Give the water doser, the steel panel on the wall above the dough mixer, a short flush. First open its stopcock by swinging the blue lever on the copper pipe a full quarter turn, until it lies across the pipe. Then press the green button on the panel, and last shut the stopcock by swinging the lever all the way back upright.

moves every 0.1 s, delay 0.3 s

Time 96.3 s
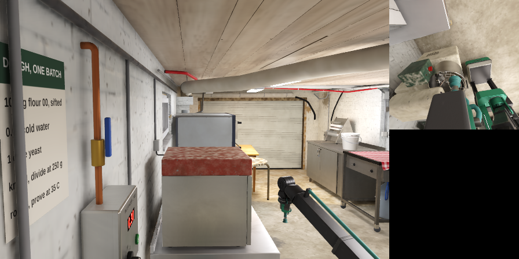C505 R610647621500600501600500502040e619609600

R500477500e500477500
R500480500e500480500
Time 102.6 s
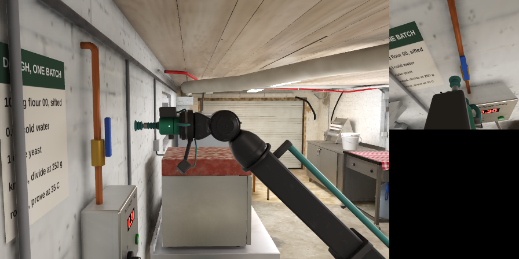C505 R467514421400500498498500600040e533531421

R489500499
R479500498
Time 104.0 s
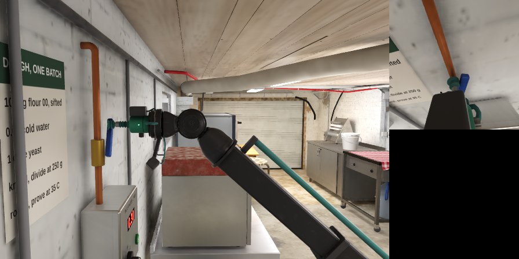C505 R449513430400500498498500600040e516530429

R499520517
R500520512
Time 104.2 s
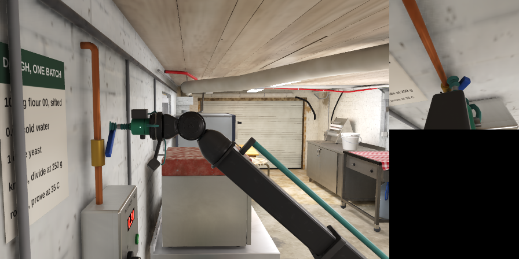C505 R449516436400500498498500600040e516532434

R500518508
R500515504
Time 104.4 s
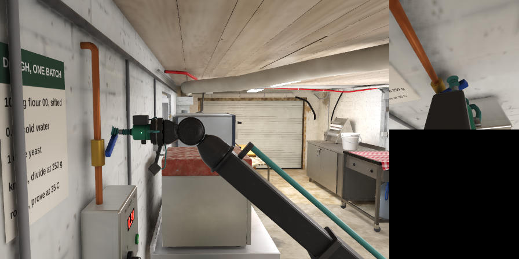C505 R449520440400500498498500600040e516535438

R500509502
hold
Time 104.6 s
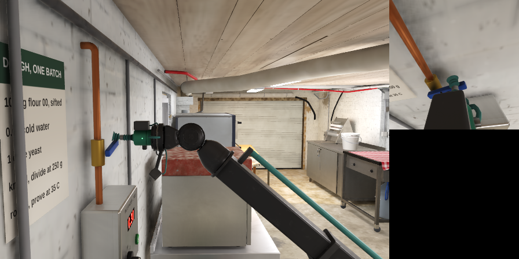C505 R449523442400500498498500600040e516539440

hold
R499498501
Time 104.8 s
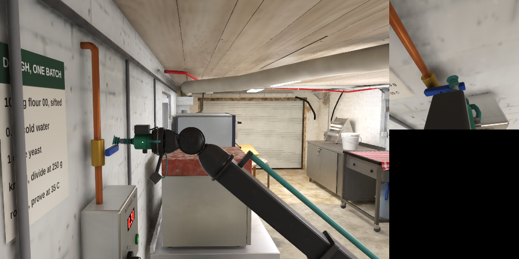C505 R449525443400499498498500600040e516541441

R500491501
R507488501
R517491501
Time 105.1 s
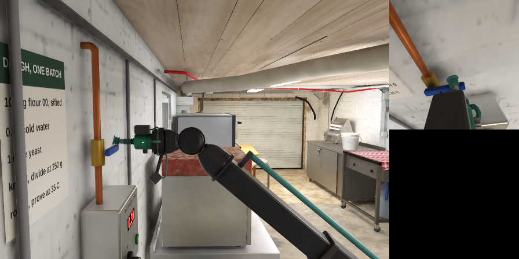C505 R449525443400499498498500600040e516541441

R528498502
R535504504
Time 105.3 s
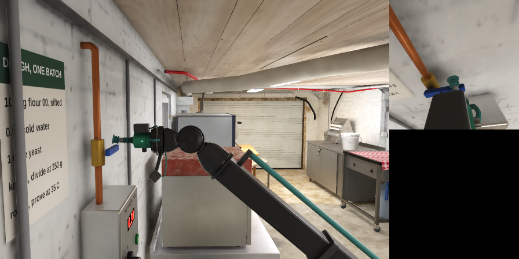C505 R449523443400500498498500600040e516539441

R535514506
R529526507
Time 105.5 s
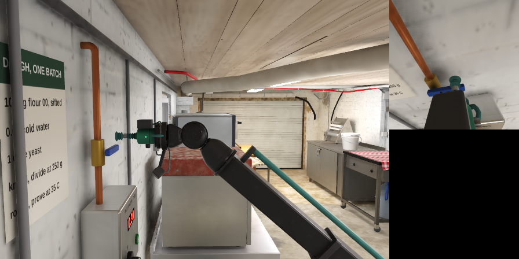C505 R452521443400500498498500600040e519538441

R518538508
R510545509
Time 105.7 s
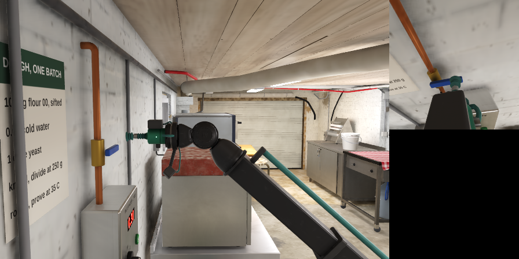C505 R459522444400500498498500600040e526539442

R506550510
R506551510
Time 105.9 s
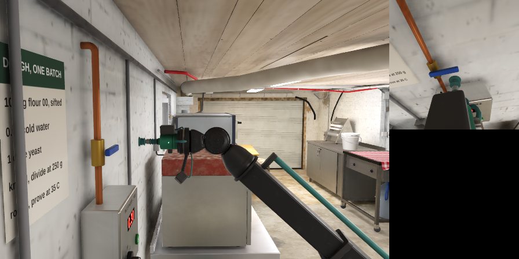C505 R466527445400500498498500600040e533544443

R506553510
R505553510
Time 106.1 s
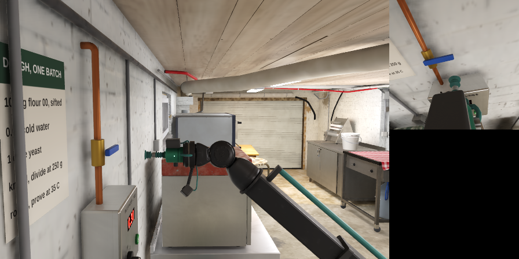C505 R468537447400500498498500600040e535553445

R505554510
R506552510
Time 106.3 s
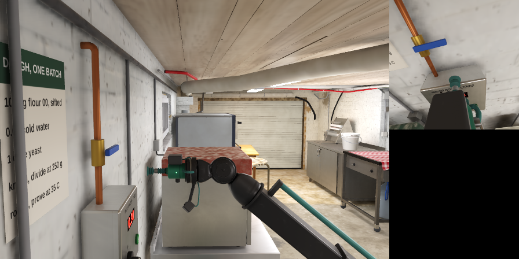C505 R469548449400500498498500600040e537563447

R506551510
R504549509
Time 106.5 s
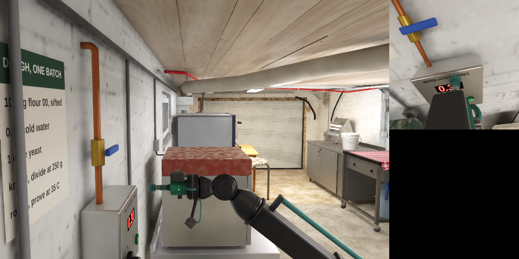C505 R470559451400500498498500600040e539574448

R500545508
R493539507
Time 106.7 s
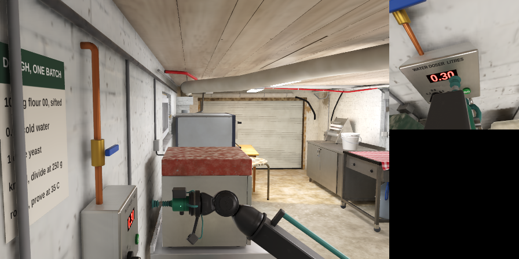C505 R472571453400500498498500600040e540585450

R481527505
R471514502
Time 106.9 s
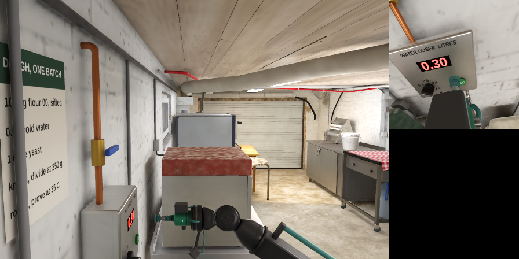C505 R473581456400500498498500600040e542595452

R472505500
R477501500
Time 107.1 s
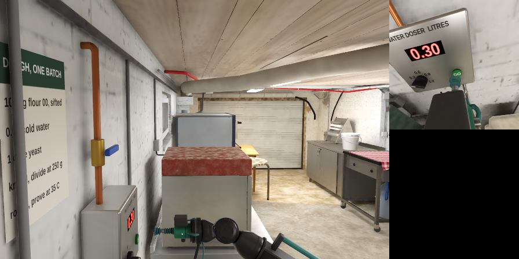C505 R471590457400500498498500600040e541603453

R483500499
R486500499
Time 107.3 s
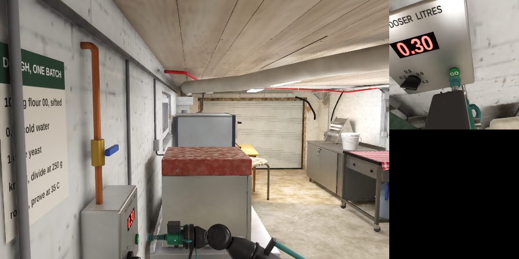C505 R466594458400500498498500600040e535605454

R491500499
R495500500
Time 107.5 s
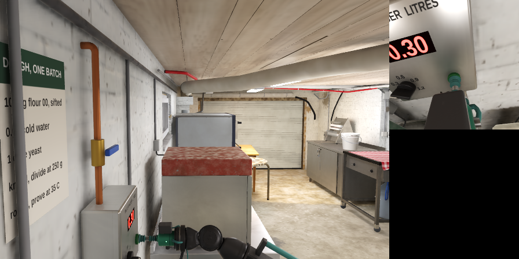C505 R460594458400500498498500600040e530605454

hold
hold
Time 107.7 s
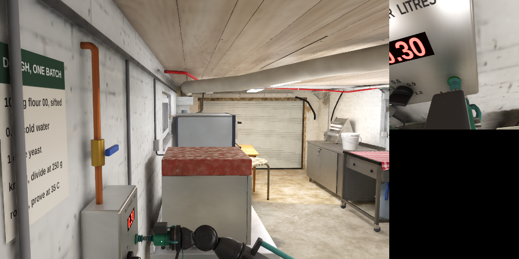C505 R458594458400500498498500600040e528605454

R509500500
R524499500
R532491498
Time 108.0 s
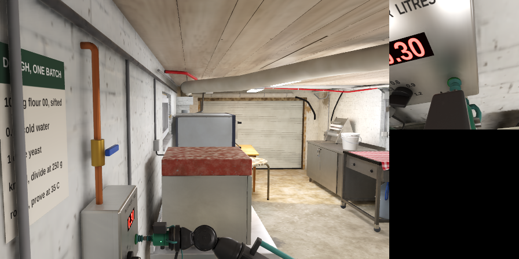C505 R458594458400500498498500600040e528605454

R532480496
R519467492
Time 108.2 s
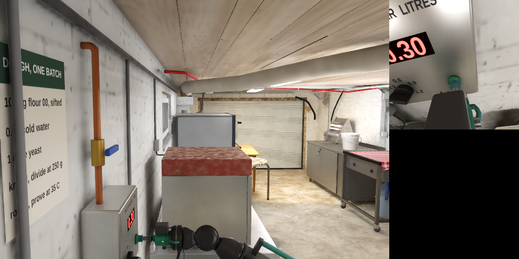C505 R460594458400500498498500600040e529605454

R505457489
R497449487
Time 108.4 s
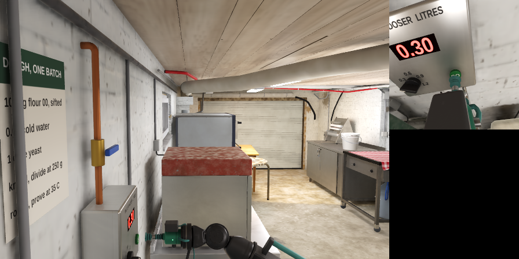C505 R467592457400500498498500600040e536604453

R496446487
R496444486
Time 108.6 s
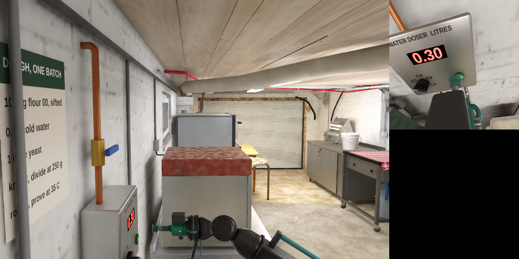C505 R471584455400500498498500600040e540599452

R496447486
R495449487
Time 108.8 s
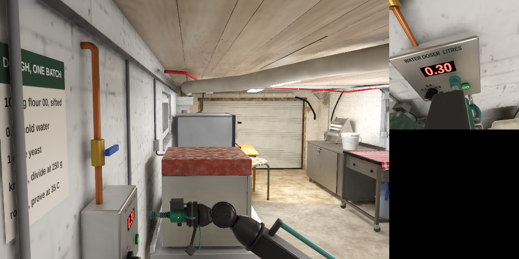C505 R470572452400500498498500600040e539589450

R494450488
R487457489
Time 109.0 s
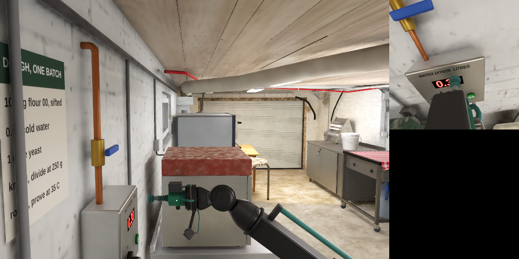C505 R469561449400500498498500600040e537578447

R479466491
R470479494
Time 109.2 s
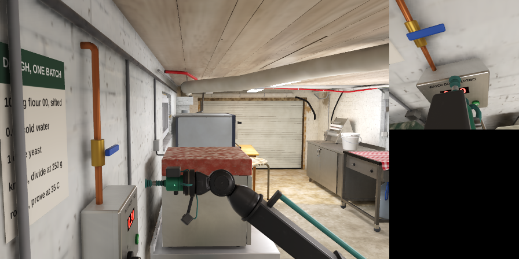C505 R468550446400500498498500600040e536567445

R466490497
R469496499
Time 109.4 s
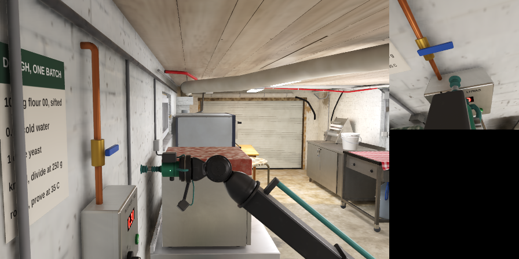C505 R464541444400500498498500600040e533558443

R478495500
R488488501
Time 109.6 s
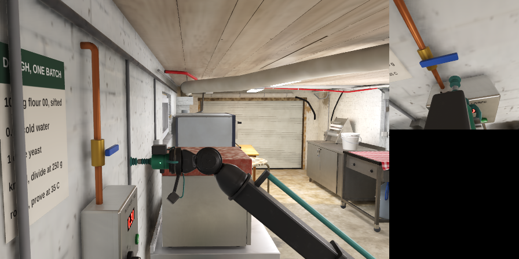C505 R458537443400500498498500600040e527553441

R495481502
R499475501
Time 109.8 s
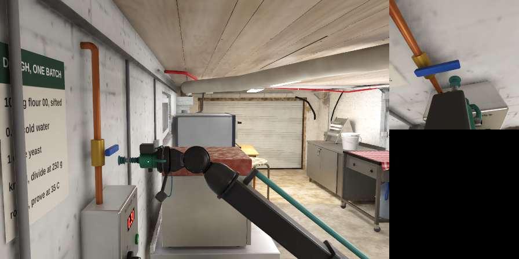C505 R451536443400500498498500600040e520552441

R501470498
R501470494
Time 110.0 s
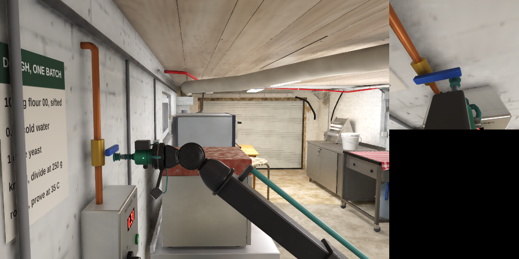C505 R449534443400500498498500600040e517550441

R501472489
R501474483
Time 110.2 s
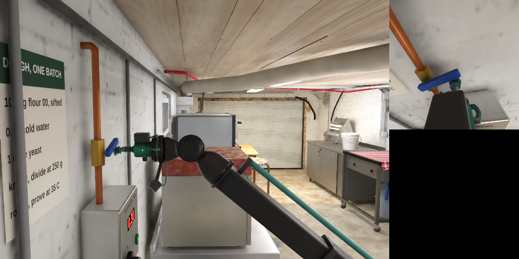C505 R449528443400500498498500600040e517545441

R501479479
R501484479
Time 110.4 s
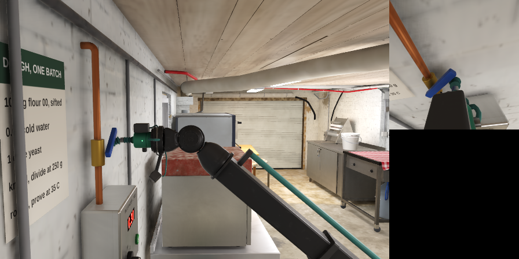C505 R449522442400500498498500600040e516540441

R501489481
R501495483
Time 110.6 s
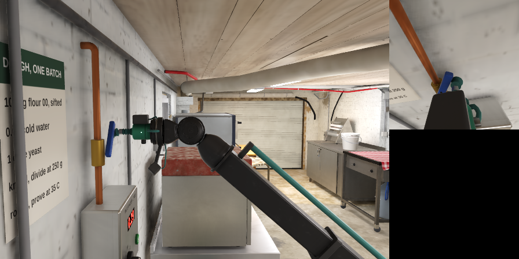C505 R449517438400500498498500600040e516535438

R501499486
R501500491
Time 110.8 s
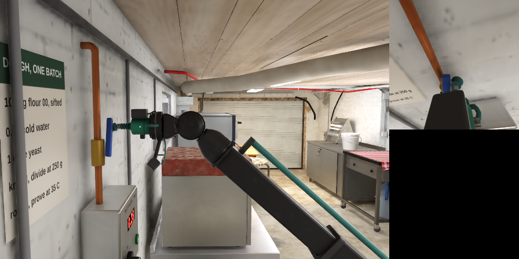C505 R449514434400500498498500600040e516531434

hold
R500500493500499500500
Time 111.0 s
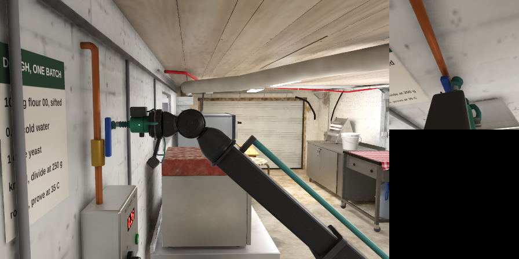C505 R449513432400500499499500600040e516530431

hold
hold
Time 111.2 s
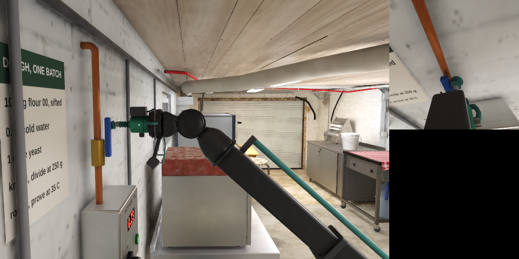C505 R449513431400500499499500600040e516530430

R501501500
R501501507
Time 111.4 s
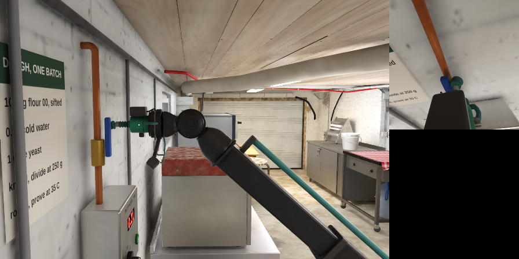C505 R449513431400500498498500600040e516530430

R505501511
R511501514
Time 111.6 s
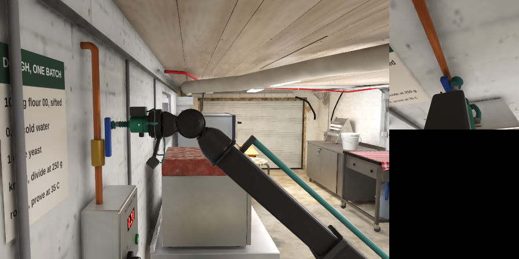C505 R449513431400500498498500600040e516530430

R521502510
R530502507
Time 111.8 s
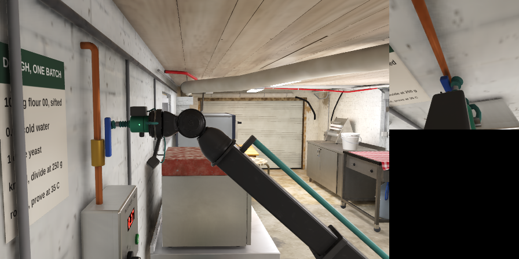C505 R449513432400500497497500600040e516530431

R536505507
R536508507
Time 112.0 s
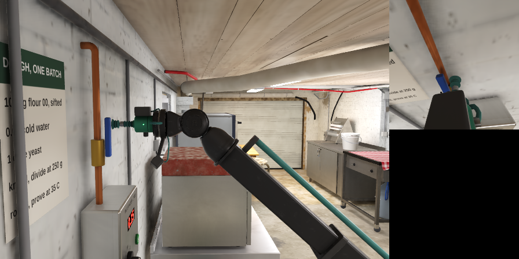C505 R452514435400500498498500600040e518530434

R535512507
R534514506
